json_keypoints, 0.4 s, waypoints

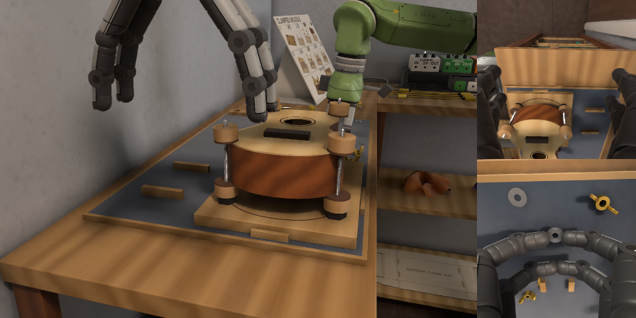R 383 -149 22, 10 0 -100, -1 100 0, 11, tips 18 -14 131, 18 13 131, -18 6 130, -18 -6 130. L 478 396 220, 0 0 -100, 100 0 0, 126, tips 18 71 147, 18 -71 147, -18 -71 147, -18 71 147. Base. Camera 324 726 293, 28 -90 -34, -95 -30 0
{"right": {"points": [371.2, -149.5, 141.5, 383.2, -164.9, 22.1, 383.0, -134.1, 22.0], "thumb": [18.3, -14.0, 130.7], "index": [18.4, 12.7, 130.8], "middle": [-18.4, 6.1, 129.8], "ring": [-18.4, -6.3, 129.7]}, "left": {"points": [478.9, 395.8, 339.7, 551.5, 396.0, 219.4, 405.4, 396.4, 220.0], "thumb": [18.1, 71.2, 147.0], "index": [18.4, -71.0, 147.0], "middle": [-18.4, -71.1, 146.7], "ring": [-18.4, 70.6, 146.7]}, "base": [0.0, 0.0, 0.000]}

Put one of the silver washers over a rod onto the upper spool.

{"right": {"points": [411.2, -45.8, 247.6, 424.6, -53.9, 128.2, 421.8, -34.1, 128.3], "thumb": [18.3, -10.4, 128.8], "index": [18.4, 6.5, 128.1], "middle": [-18.4, 3.0, 128.0], "ring": [-18.4, -3.0, 127.8]}, "left": {"points": [478.7, 395.8, 339.7, 551.0, 396.1, 219.4, 405.5, 396.4, 220.0], "thumb": [18.2, 71.1, 147.0], "index": [18.4, -70.9, 147.1], "middle": [-18.4, -71.2, 146.8], "ring": [-18.4, 69.7, 146.8]}, "base": [0.1, 0.1, 0.000]}
